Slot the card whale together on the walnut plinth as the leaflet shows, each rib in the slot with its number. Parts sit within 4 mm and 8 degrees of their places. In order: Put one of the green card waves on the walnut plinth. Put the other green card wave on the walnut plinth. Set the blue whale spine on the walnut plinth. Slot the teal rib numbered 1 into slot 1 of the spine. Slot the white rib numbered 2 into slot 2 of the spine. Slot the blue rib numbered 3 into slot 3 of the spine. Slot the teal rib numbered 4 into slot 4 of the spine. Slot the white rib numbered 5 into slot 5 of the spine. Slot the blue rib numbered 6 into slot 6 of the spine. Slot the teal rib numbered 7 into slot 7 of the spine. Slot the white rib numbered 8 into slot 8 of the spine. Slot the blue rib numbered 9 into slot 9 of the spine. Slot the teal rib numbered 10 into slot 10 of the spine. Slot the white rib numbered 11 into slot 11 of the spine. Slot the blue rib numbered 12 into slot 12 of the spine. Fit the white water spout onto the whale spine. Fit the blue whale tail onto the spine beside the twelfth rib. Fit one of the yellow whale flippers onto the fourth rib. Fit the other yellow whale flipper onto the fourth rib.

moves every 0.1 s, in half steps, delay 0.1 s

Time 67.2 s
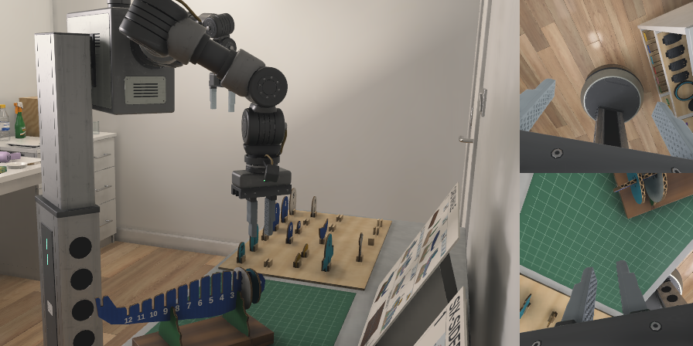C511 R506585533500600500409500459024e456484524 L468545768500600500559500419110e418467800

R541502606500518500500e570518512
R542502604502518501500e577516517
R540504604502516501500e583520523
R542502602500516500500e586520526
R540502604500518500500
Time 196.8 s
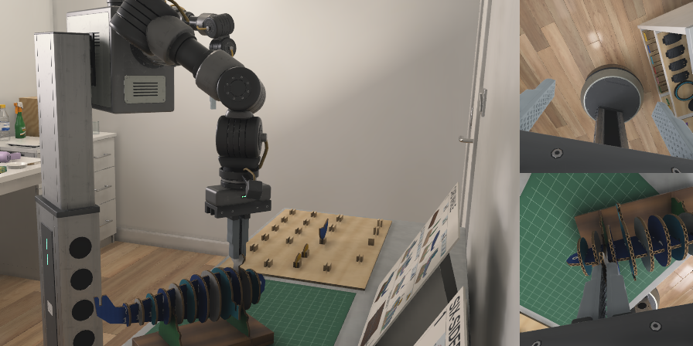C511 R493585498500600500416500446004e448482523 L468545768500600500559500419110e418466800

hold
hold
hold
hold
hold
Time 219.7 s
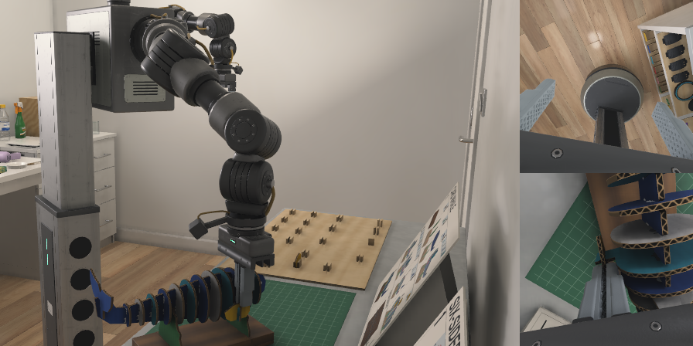C511 R497602485500600500445500584003e462500525 L468545768500600500559500419110e418466800

R500500500500500500510
R500500500500500500508
hold
hold
hold
hold
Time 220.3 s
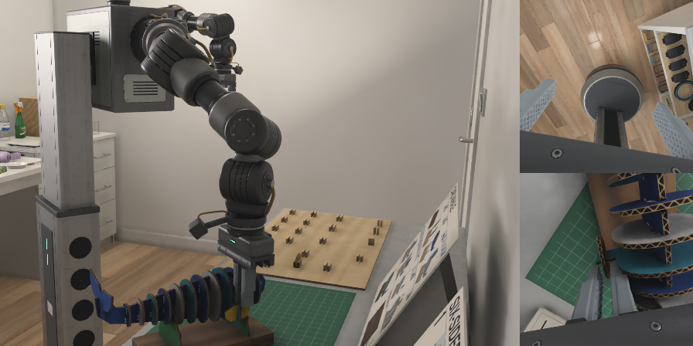C511 R497602485500600500445500584011e462500525 L468545768500600500559500419110e418466800

hold
hold
R501482496
R504464493
R508450490
R508440490
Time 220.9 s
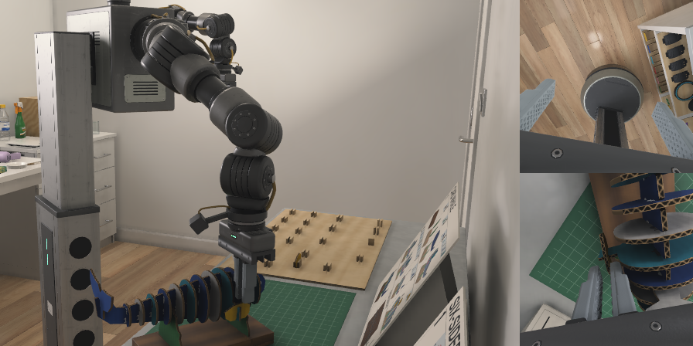C511 R498597484500600500445500584011e462496525 L468545768500600500559500419110e418466800

R505422497500498500500
R503406509
R507400530500496500500
R511406550500492500500
R519432576501486498500
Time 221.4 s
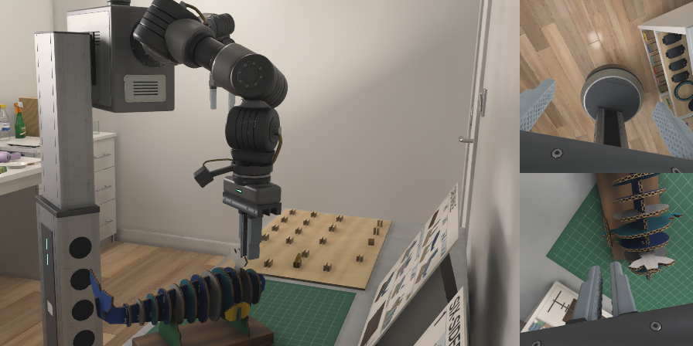C511 R500575487500600499443500582011e455480524 L468545768500600500559500419110e418466800

R524462594501484498513e474462502
R528494602502482501500e489478503
R529516604502482501500
R529532604502482501500
R529540604502482501500
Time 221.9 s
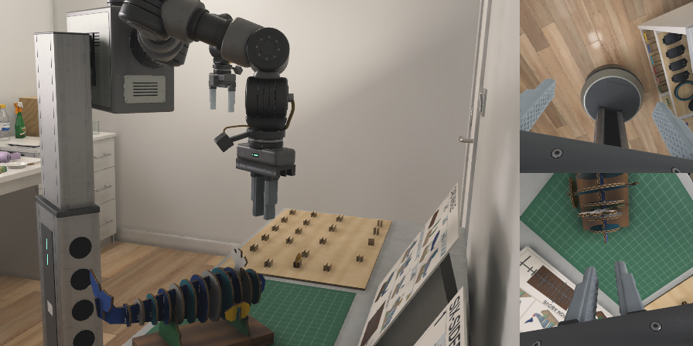C511 R507570512500600499431501573024e453476524 L468545768500600500559500419110e418466800

R527544604502482501500
R526542601500482500500
R528542602501482498500e543528504
R526542601503484499500e554530509
R528542602502484501500e565528513
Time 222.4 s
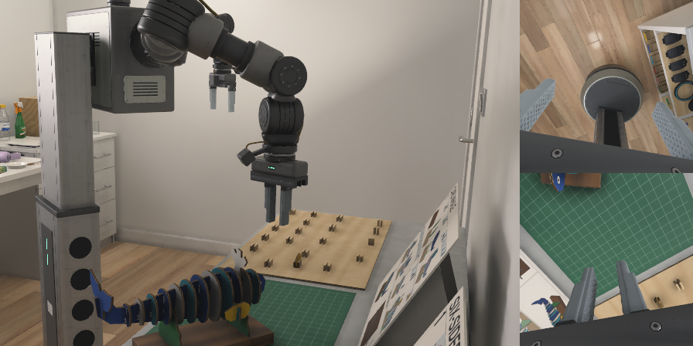C511 R514582539500600499421501561024e464483525 L468545768500600500559500419110e418466800

R526542599500482500500e575528520
R528542602500482500500
R526542601500482500500
R526540599500484500500
R526542601502484501500
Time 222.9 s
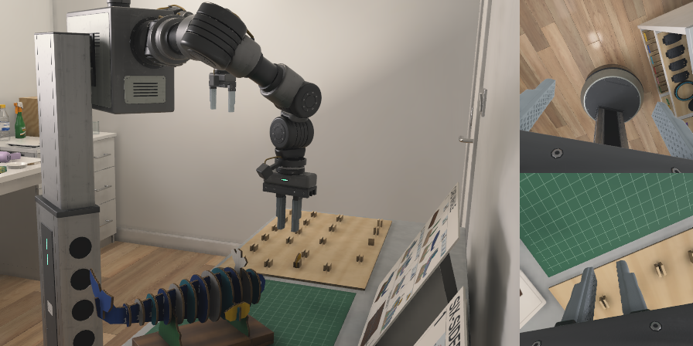C511 R521593565500600499412500547024e487489533 L468545768500600500559500419110e418466800

R526542599502482501500
R527542597500482500500
R525546592500484500500
R522550581501486498500
R512550548
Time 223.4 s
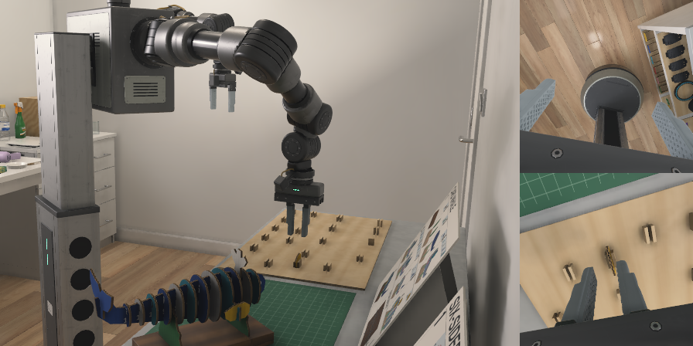C511 R528605591500600500406500534024e510497550 L468545768500600500559500419110e418466800

R503542516
R498524499
hold
hold
hold
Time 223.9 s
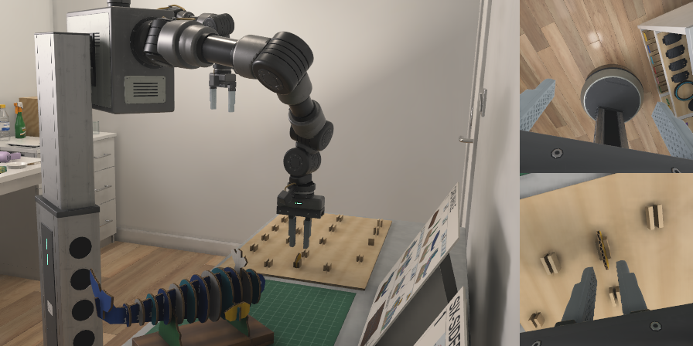C511 R529613595500600500405501532024e513499554 L468545768500600500559500419110e418467800

hold
hold
R501510498
R503522499e511504512
R500528500e515510520
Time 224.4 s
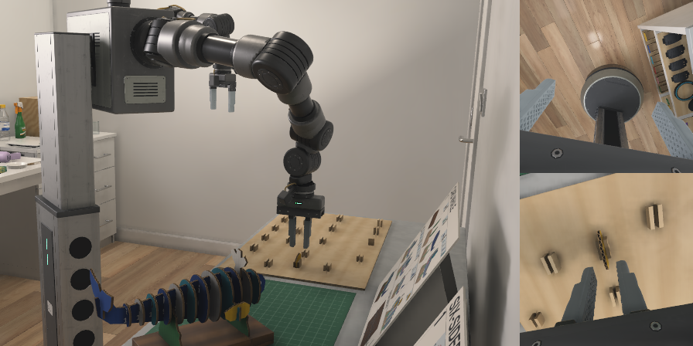C511 R529614594500600500405501532024e514500555 L468545768500600500559500419110e418466800

R501524503
R500516500
hold
hold
R499500497500500500476
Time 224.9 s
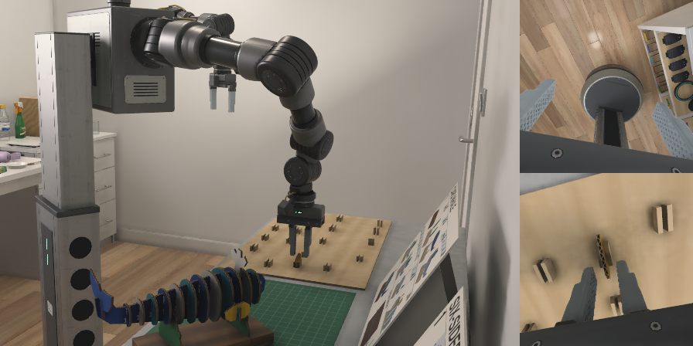C511 R529618595500600500405500532024e515501557 L468545768500600500559500419110e418466800

hold
R500500500
hold
hold
hold
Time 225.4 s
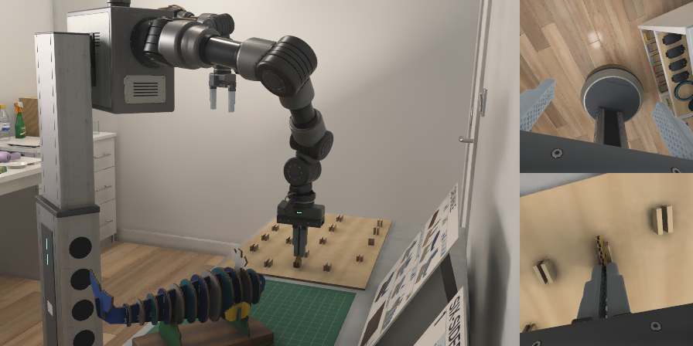C511 R529618595500600500405500532003e515501557 L468545768500600500559500419110e418466800

hold
hold
R500482500
R499462497
R494438487500502500500
R482426471500506500500
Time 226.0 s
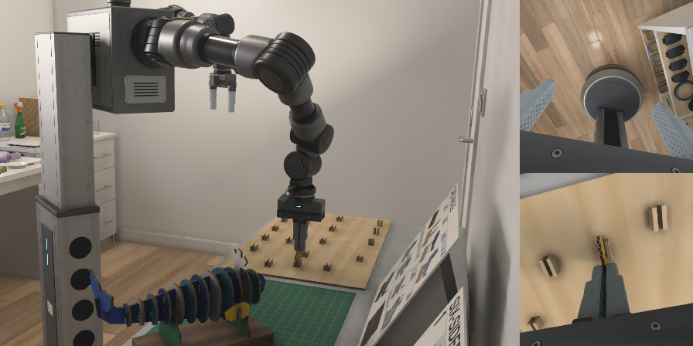C511 R529611594501600500405501532003e512498552 L468545768500600500559500419110e418466800

R468438443500514500500
R453458417499518502500
R448474403499520502500
R446480400500522500500e399472435
R446484400500522500500e397476443
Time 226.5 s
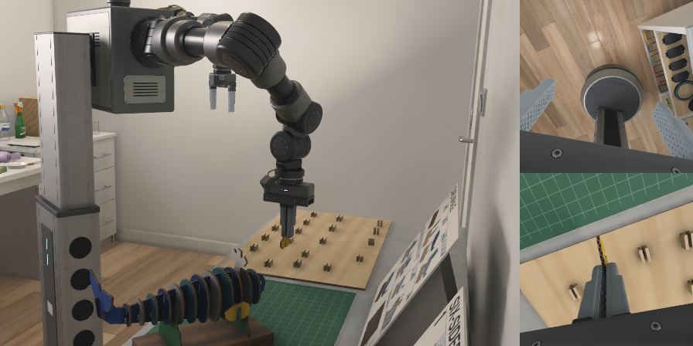C511 R518600573500600500411500547003e490490535 L468545768500600500559500419110e418466800

R444484402500522500500e396478451
R446482402500522500500
R446482400500522500500
R446482400500522500500
R446482400500522500500e409476483
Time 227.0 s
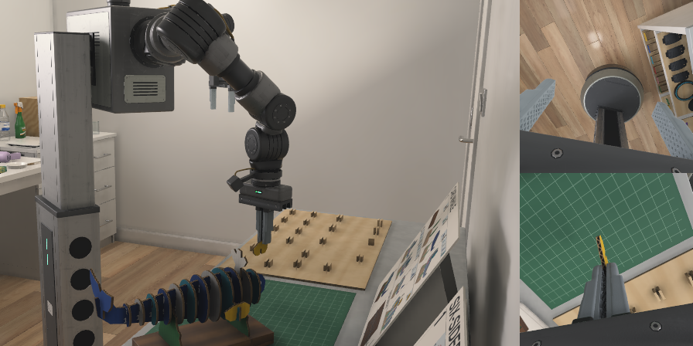C511 R503595547500600500423500563003e464483525 L468545768500600500559500419110e418466800

R446484400500522500500
R446484400500522500500
R446482400500522500500
R446482400498522499500
R448482403498520499500e449488500
